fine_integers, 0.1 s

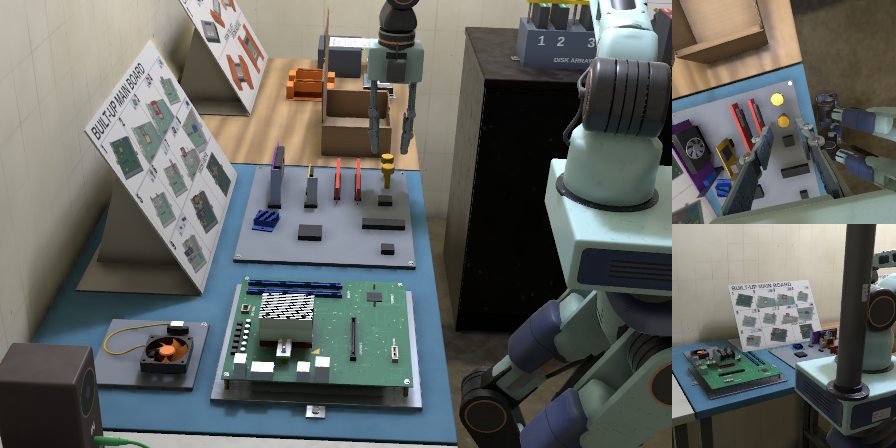R 362 -276 96, 0 2 -100, -100 -7 0, 40. Base. Camera 344 1208 727, 7 -88 -48, -100 -9 3
36241,-27588,9638,-22838,21379,215,4025,0,0,0

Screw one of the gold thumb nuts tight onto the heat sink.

36237,-27751,8454,-22853,21399,113,4026,2,-1,0
